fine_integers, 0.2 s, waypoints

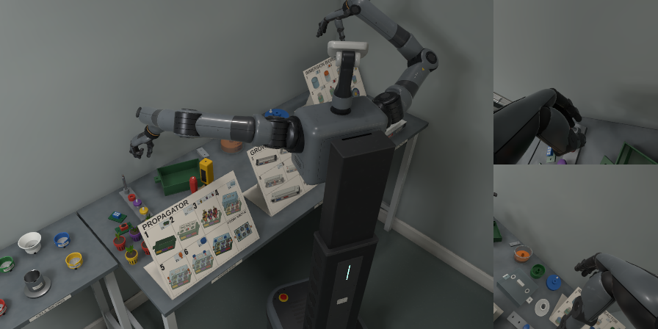R 551 -209 570, 1 0 -100, 87 50 0, 96, tips 17 -13 122, 29 106 123, 6 107 125, -18 107 121. L 519 651 178, 2 0 -100, -38 -93 0, 20, tips 17 -28 123, 25 -66 125, 6 -65 124, -13 -40 67. Base. Camera -1060 674 1366, 74 -23 -64, -31 -95 -1
55131,-20932,56989,15689,27156,27,9600,1683,-1271,12193,2906,10597,12349,560,10700,12461,-1797,10679,12108,51902,65097,17808,30831,-6005,318,2029,1690,-2828,12338,2518,-6553,12516,560,-6460,12409,-1306,-3976,6693,0,0,0

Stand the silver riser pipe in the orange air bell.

55140,-20941,56986,15690,27162,23,9600,1682,-1267,12195,2905,10594,12350,560,10697,12462,-1797,10676,12109,50135,70113,18088,31173,-4116,183,2060,1701,-2837,12339,2491,-6562,12514,560,-6467,12406,-1319,-3975,6705,2,0,2
